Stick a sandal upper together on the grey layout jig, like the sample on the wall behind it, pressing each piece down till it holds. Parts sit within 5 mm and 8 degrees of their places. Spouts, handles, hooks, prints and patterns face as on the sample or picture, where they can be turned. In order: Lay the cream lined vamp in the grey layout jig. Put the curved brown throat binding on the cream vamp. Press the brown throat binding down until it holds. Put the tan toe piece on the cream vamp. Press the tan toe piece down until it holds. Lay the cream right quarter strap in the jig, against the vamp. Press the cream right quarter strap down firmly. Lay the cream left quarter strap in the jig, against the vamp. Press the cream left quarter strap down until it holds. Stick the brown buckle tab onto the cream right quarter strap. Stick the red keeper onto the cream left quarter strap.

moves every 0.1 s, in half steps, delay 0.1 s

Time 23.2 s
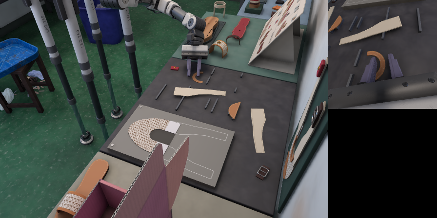C544 R522675479488560421401500515014e485643603

hold
R508508499500498498497
hold
hold
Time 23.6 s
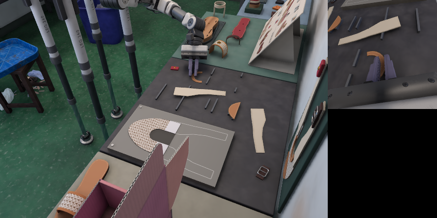C544 R522675479488560421401500515011e485643603

R505472492502500498500
R501438484
R483424463500504500500
R466440443500508500500e556480472
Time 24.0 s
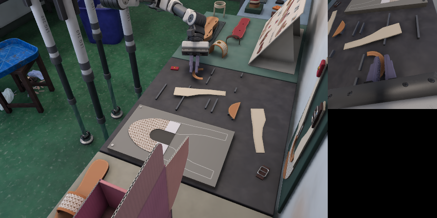C544 R522666475488561421401501516011e490639603

R454466420500510500500
R447484406500510500500
R443494402500510500500
R443498400500512500500
